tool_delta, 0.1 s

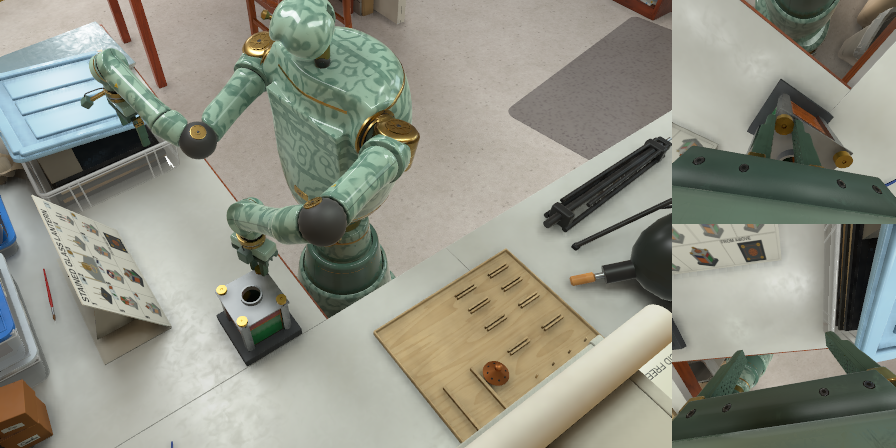R -584 1021 1187, 0 100 0, -66 0 75, 110. L -228 1184 833, 0 100 0, 82 0 -57, 24. Base. Camera 2142, -2 77 64, 100 2 0

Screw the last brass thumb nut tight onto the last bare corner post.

R500500500 L500501500501500555476
